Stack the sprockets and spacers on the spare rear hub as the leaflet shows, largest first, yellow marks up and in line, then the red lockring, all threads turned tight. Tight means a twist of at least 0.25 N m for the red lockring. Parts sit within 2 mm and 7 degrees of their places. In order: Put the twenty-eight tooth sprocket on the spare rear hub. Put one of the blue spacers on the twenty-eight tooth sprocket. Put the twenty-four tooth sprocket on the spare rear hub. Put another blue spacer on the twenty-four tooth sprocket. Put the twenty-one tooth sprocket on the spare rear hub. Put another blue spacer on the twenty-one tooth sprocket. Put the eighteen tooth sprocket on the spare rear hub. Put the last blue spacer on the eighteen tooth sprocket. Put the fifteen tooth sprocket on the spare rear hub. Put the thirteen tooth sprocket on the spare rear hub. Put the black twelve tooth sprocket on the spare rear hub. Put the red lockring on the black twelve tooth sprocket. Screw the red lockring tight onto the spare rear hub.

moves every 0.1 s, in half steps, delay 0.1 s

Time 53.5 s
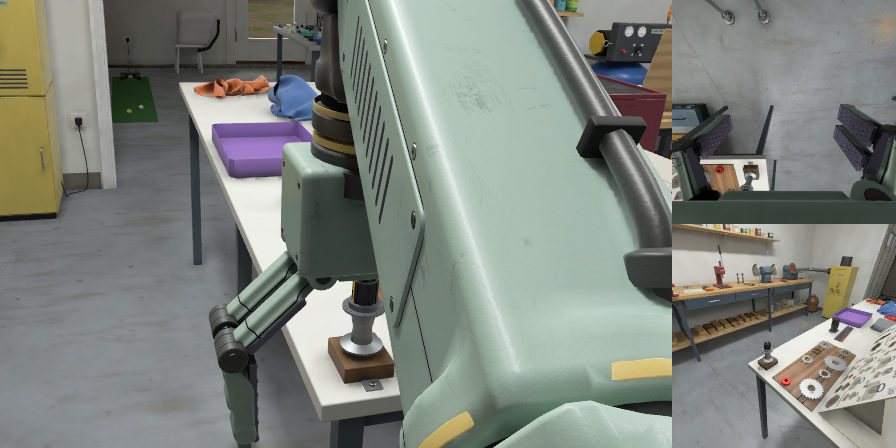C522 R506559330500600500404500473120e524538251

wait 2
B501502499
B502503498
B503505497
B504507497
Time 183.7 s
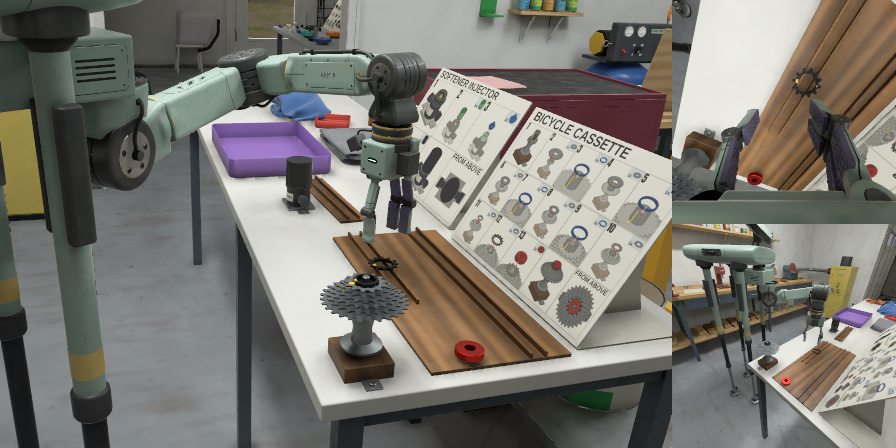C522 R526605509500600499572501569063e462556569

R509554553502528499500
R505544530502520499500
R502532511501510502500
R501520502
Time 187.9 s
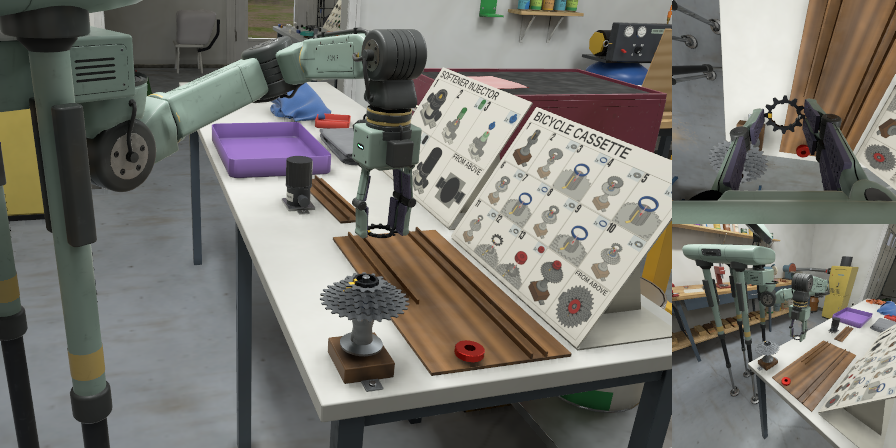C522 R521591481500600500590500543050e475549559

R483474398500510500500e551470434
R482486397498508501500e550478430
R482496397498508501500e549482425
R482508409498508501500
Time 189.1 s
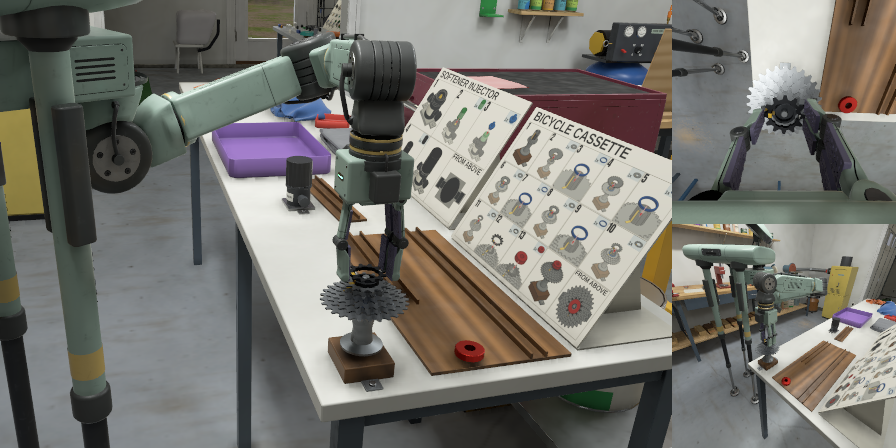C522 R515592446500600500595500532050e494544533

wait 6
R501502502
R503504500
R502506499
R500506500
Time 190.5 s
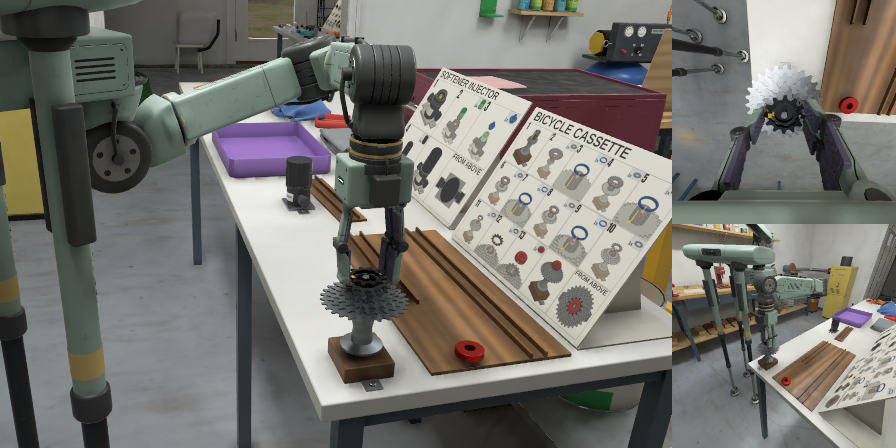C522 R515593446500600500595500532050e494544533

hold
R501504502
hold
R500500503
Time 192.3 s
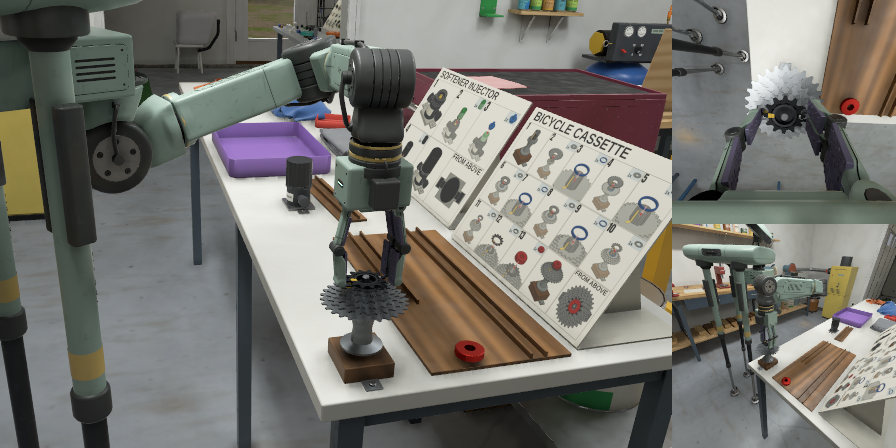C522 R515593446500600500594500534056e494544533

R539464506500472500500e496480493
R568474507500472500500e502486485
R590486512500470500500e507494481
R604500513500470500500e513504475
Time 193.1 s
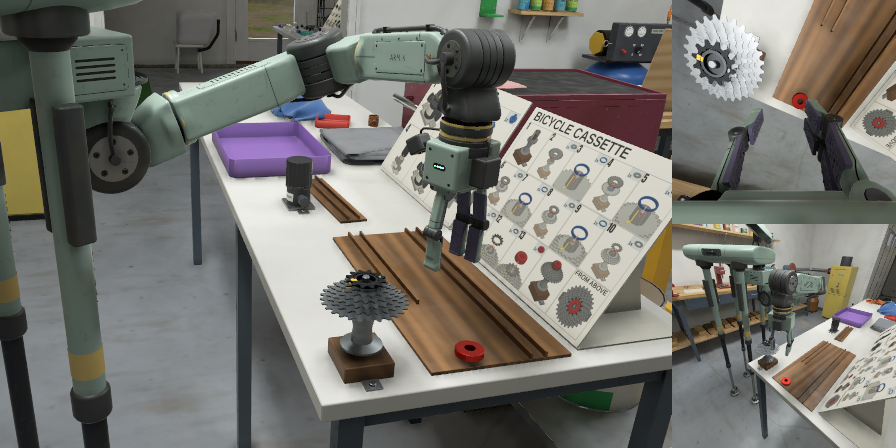C522 R544589450499600500574500568053e497542526

R536594505500472497500e514542498
R520596501500474497500e510542505
R511580501499476498500e507534505
R506558500500484500500
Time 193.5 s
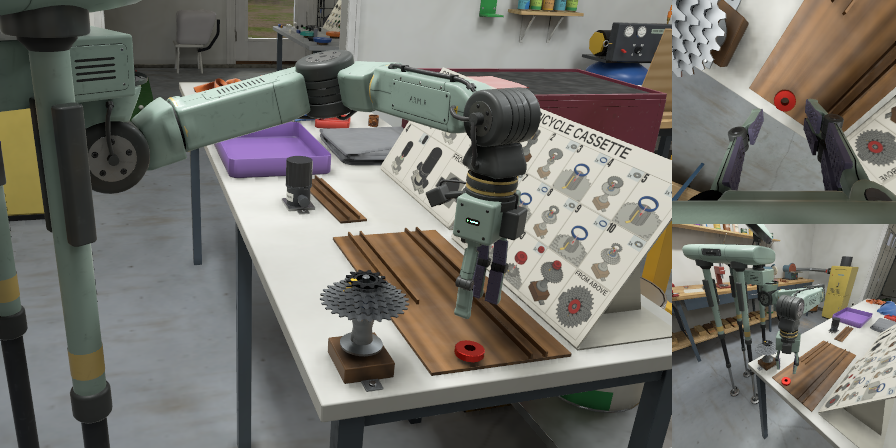C522 R553607451500600500558500582053e500550525

R503538500500492500500
R500520500
R500508500
R500504500
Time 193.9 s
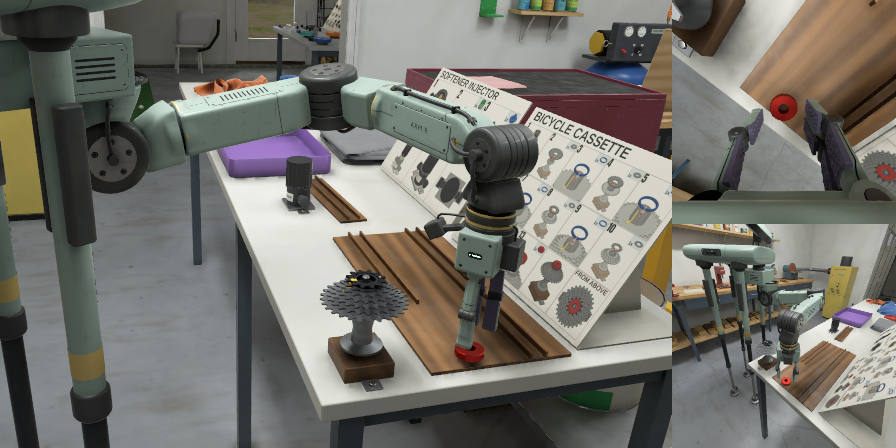C522 R554616451499600500551500586053e501554525

hold
hold
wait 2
R500504500
R499512498
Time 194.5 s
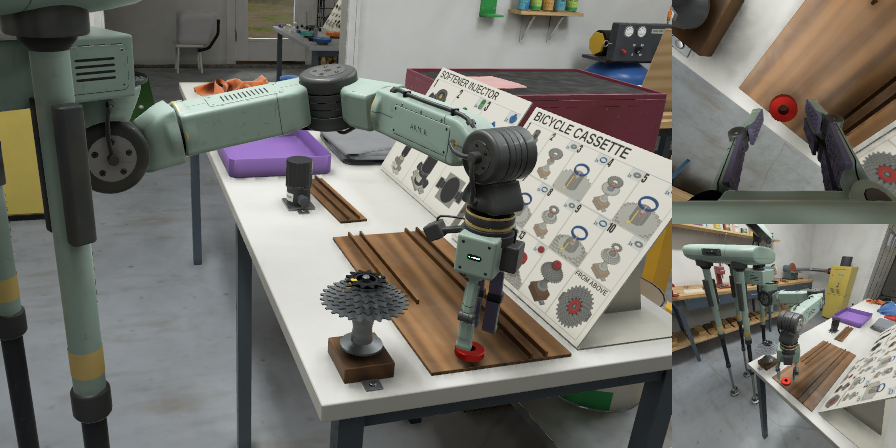C522 R554616452500600500551500586053e501555525

R497520500
R497524500
R500520500
R500516500
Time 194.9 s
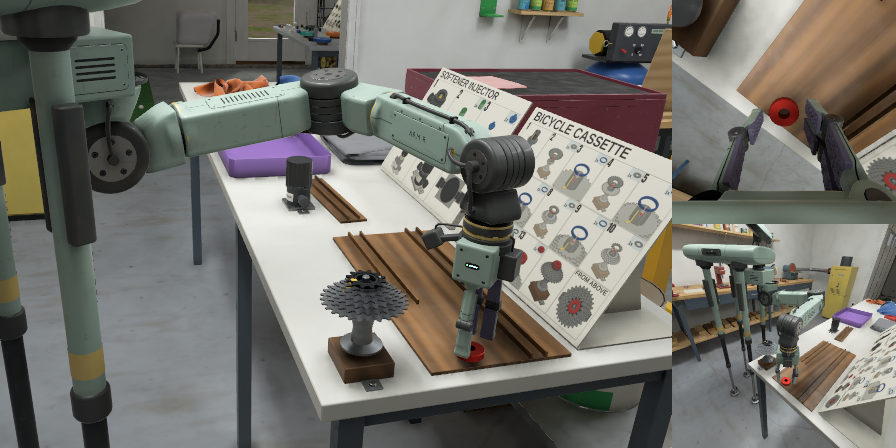C522 R553620451500600500551500586053e501557525

hold
R500504500
hold
R500500500500500500478
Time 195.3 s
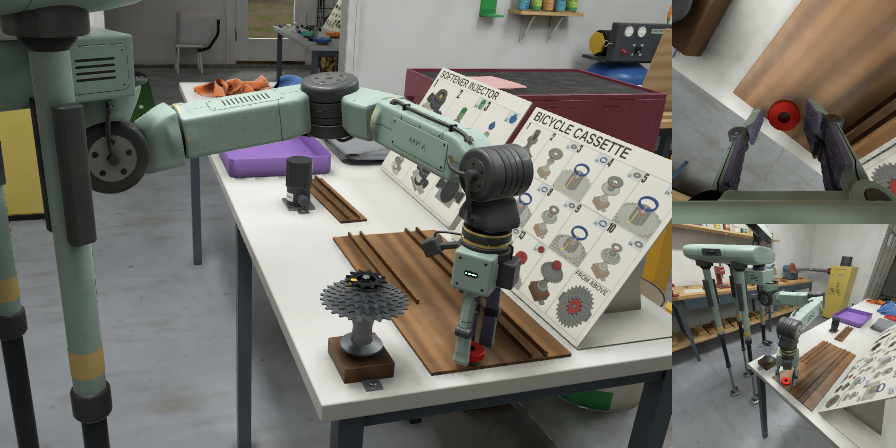C522 R553622451500600500551500586053e501558525

hold
hold
hold
hold
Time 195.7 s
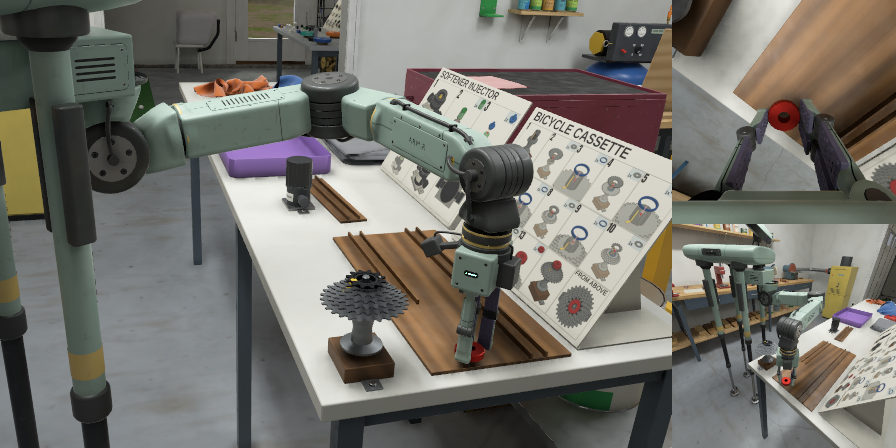C522 R553622451500600500551500586039e501558525

hold
hold
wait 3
R500490500
R500476500500498500500e496482501
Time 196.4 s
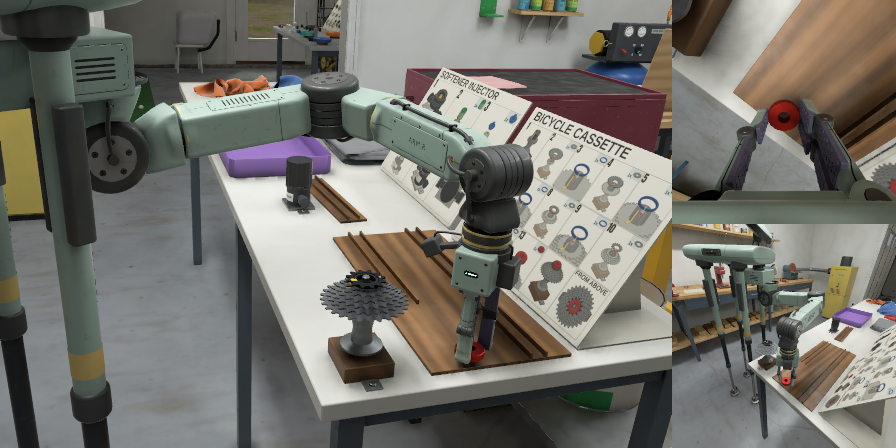C522 R553622451500600500551500586039e501558525

R496454498500490500500e494470500
R489436499500482500500e491464502
R479416497500474500500e489454502
R470406497500470500500e484446503
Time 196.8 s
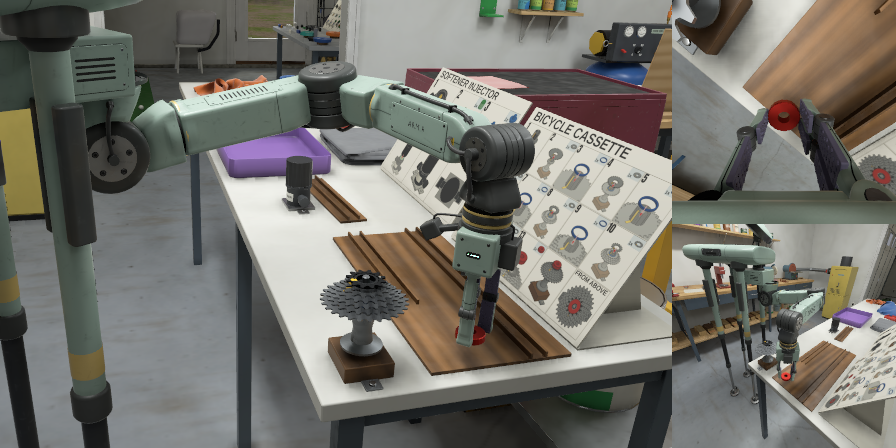C522 R553616451500600500547500588039e500553525

R461406494500468500500e481444503
R449408494501466502500e478444506
R437420491501466502500e475448508
R421438489501466502500e479468516
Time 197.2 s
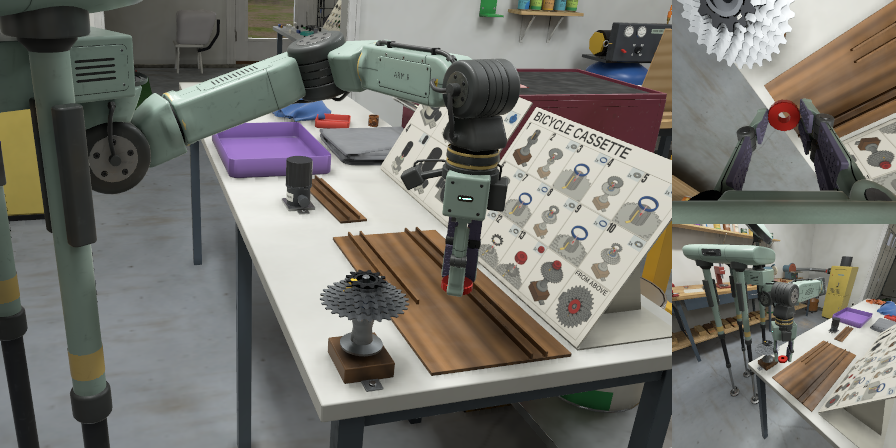C522 R544594450501600500523500597039e496541527

R406462487498466501500e484490522
R402486488498466501500e486494523
R413506491500468503500e486490517
R428518491500472503500e495504512
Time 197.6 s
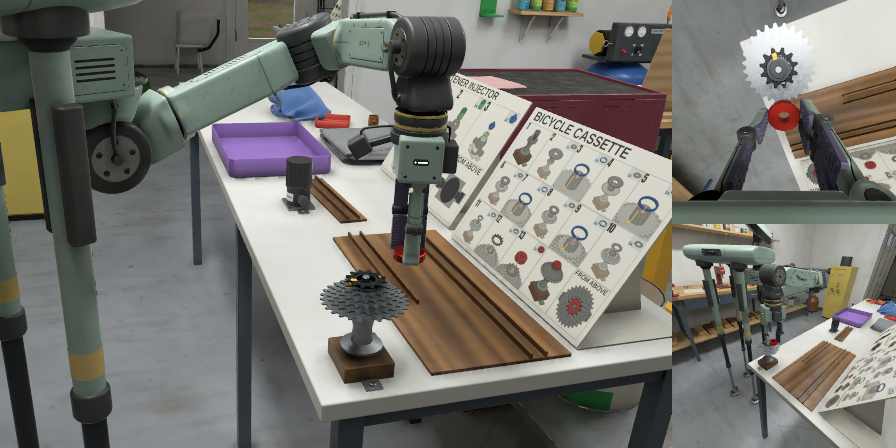C522 R526585448501600500499500600039e492536531

R455524494500482503500e507524508
R480524496500492503500e513530502
R493518498e510522502
R499512498500498500500
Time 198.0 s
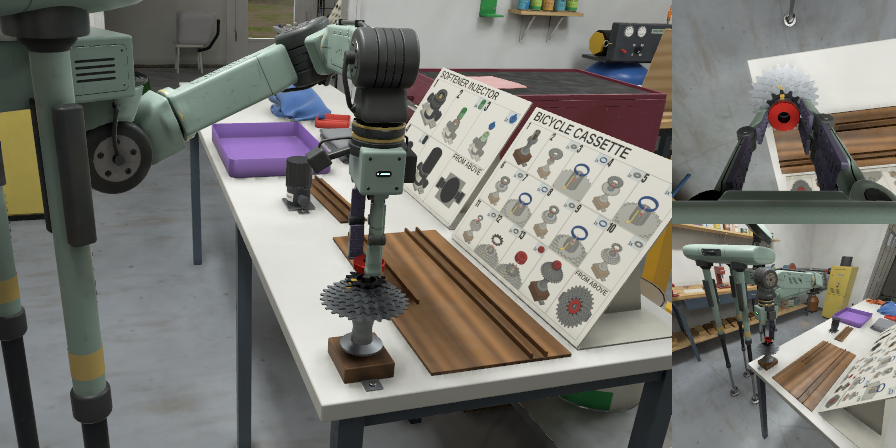C522 R515589446500600500484500599039e492539533

R500506500
R501504502
hold
R500502500
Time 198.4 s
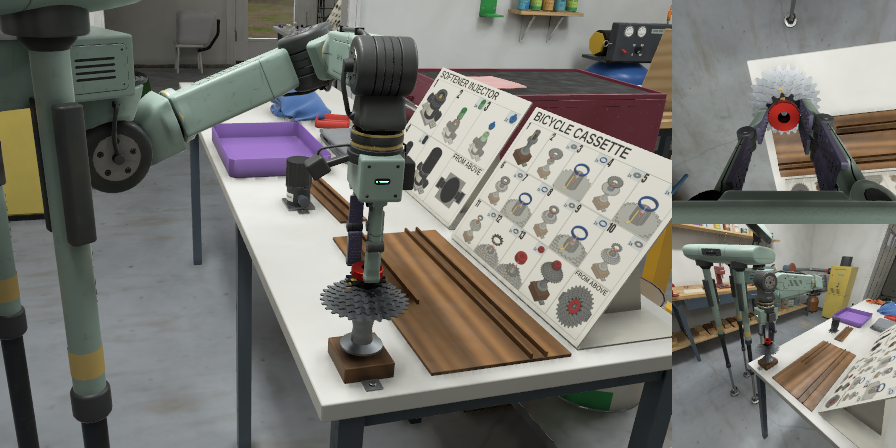C522 R515591446500600500484500599039e493540533

hold
hold
hold
hold
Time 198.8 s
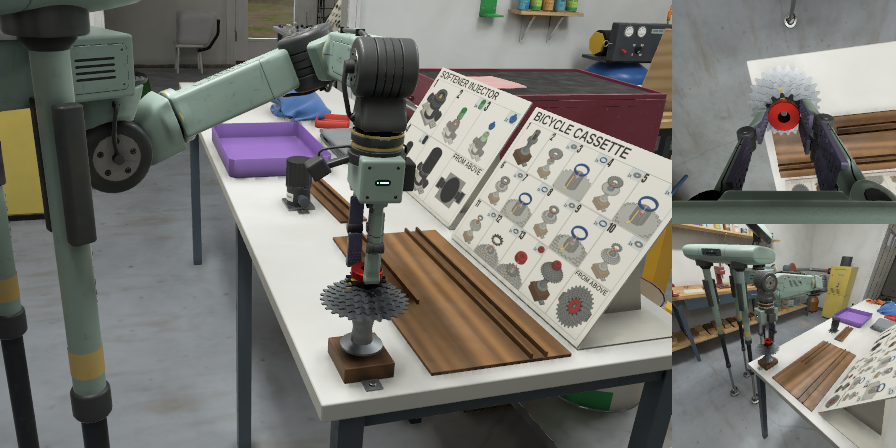C522 R515591446500600500484500599039e493540533

hold
R500498500
hold
R500502500
R500504500
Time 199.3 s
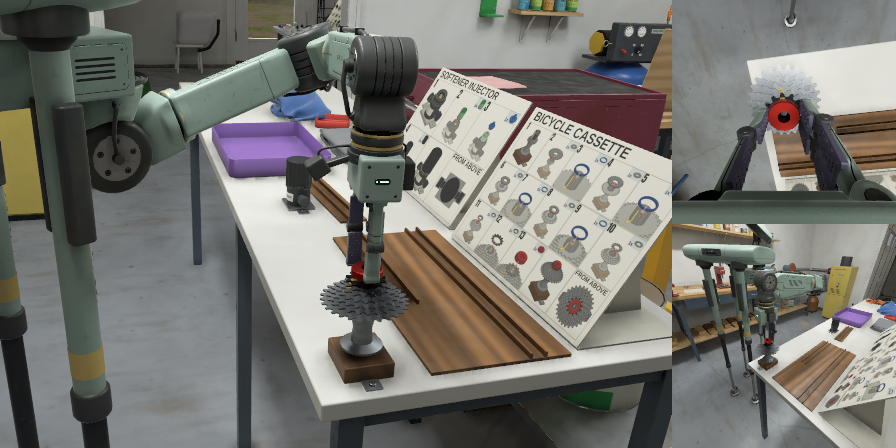C522 R515591446500600500484500599039e493540533

R500504500
R500504500500504500500
R500502500500526500500
R500502500500552500500
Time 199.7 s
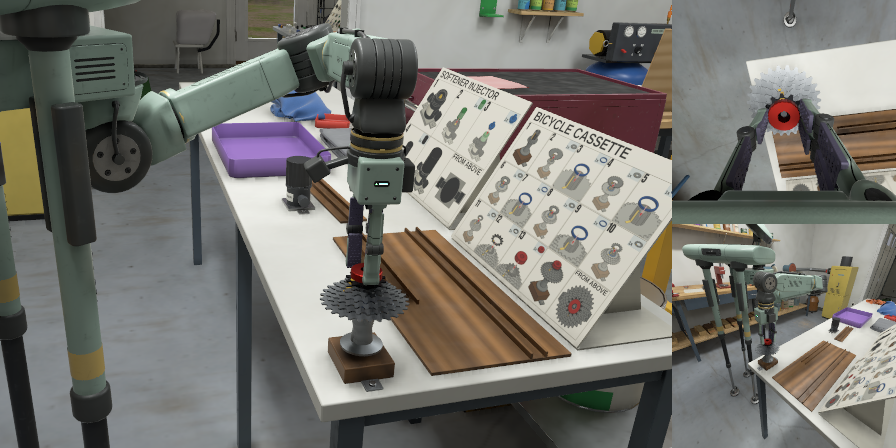C522 R515591446500600500487500599039e493541533

R500502500500580500500e510528499
R500502500500600500500
R500502500500612500500e513536497
R500502500500614500500e503508500
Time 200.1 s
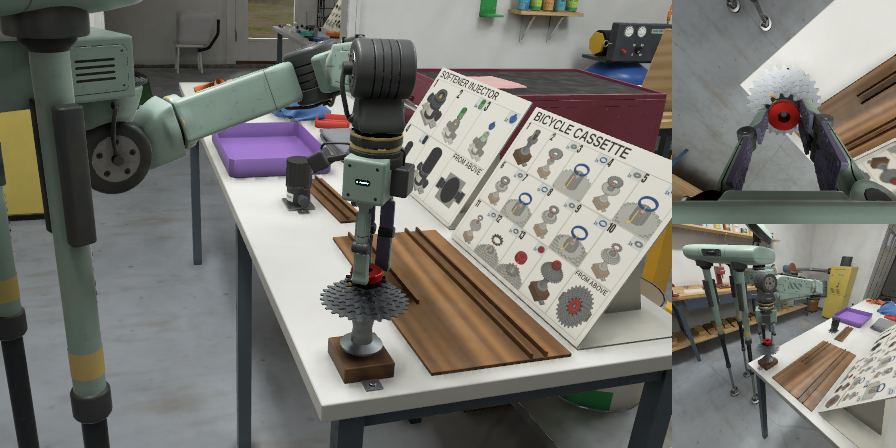C522 R515591446500600500546500589039e495546533

R500502500500614500500e500502503
R500502500500614500500e498498501
R500502500501614502500e500500500
R500502500501614502500e501504502
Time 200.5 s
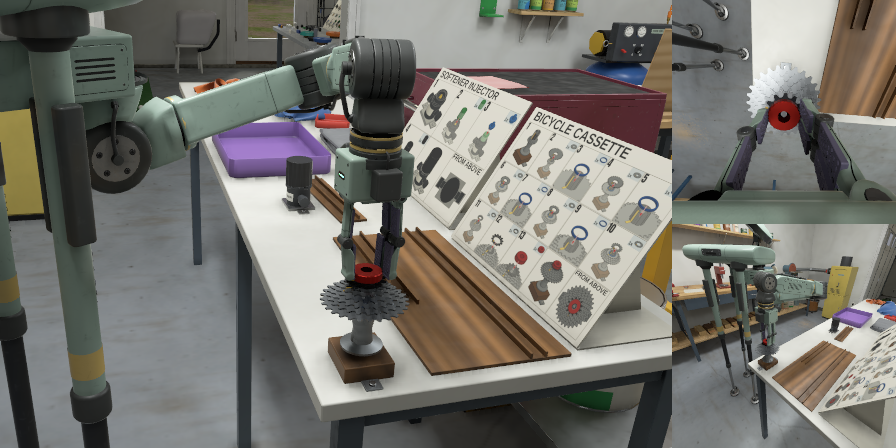C522 R515591446500600500597500526039e496548533

R500502500500612500500e498496501
R500502500500612500500e501506502
R500502500501612502500e502502499
R500502500501612502500e500500500
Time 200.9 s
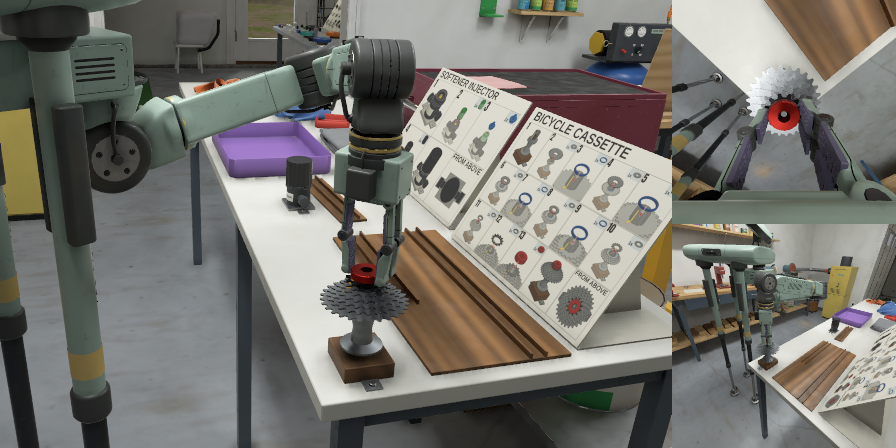C522 R515591446500600500585500447039e496548533

R500502500500612500500e502504499
R501502502500614500500e498498501
R500502500501614502500e503504497
R502502499501614502500e499494498
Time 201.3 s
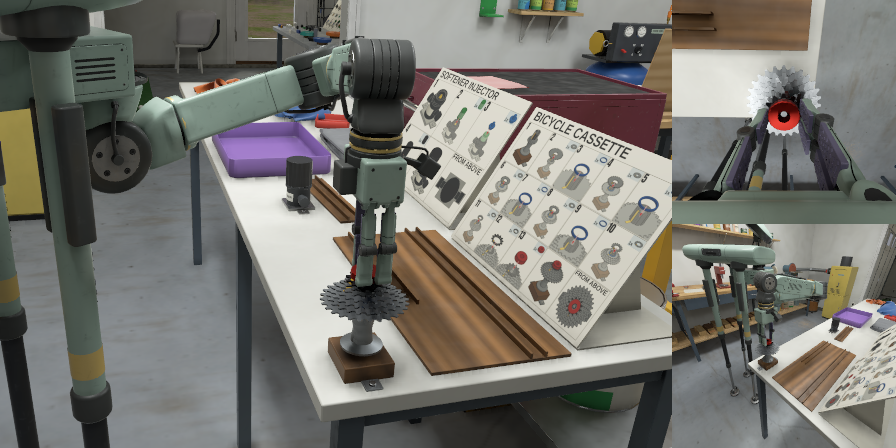C522 R515591446500600500519500402039e496548533

R502502499500612500500e500500500
R500502500500612500500e503508500
R502502499500610500500e500500500
R502502499500606500500e502504499
